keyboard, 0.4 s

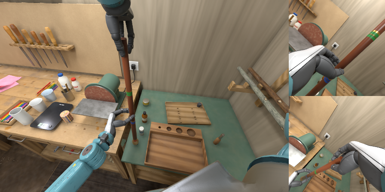R -61 138 339, 0 100 0, 21 0 98, 10, tips 14 32 124, 26 56 124, 3 58 125. L -66 444 337, 86 9 50, 50 0 -86, 18, tips 16 -29 124, 21 -61 125, 6 -62 125. Base. Head -22 44. Camera 759, 0 69 72, 100 0 0

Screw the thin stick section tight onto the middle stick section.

R> d1 e9 x10 thumb -7 -2 2 index 0 1 2 middle 1 -2 1 L> x15
